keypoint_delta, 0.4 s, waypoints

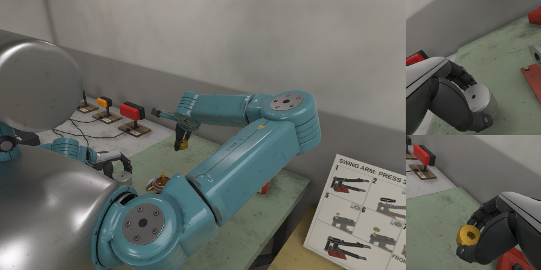R -68 453 800, -28 95 16, 27 -8 96, 38, tips 15 20 124, 21 72 125, 4 73 125. L -259 572 769, 31 95 8, -33 18 -93, 52, tips 16 -13 124, 21 -79 125, 4 -79 125. Base. Camera 1460, 0 47 88, 100 -1 0

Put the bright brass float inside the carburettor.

R460506410507499496483502473t501510498i499493498m500495499 L500499500505498513496503486t501482497i499511499m501506499 B500500500
